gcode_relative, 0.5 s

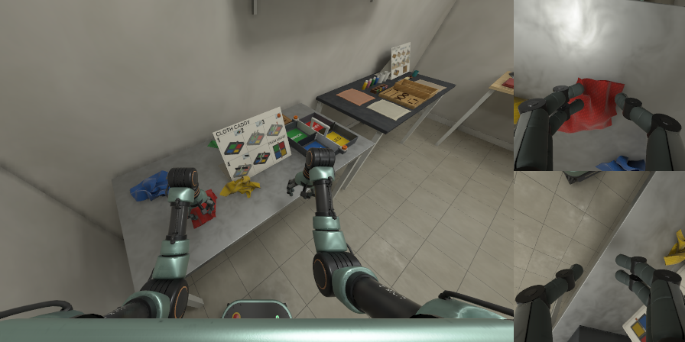R 541 -180 937, 9 9 -99, 34 93 11, 42, tips 0 -30 145, 12 29 147, -12 29 147. L 468 228 903, 1 0 -100, -63 78 -1, 40, tips 0 29 146, 12 -28 147, -12 -28 147. Base. Head 0 49. Camera 132 0 1552, 66 0 -75, 0 -100 0

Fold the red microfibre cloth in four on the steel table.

T1 G91 G1 X0.0 Y0.0 Z0.0 A0.0 B0.0 C0.0 S41.7
T2 G91 G1 X36.5 Y-13.8 Z-44.8 A-0.1 B0.6 C5.8 S40.1
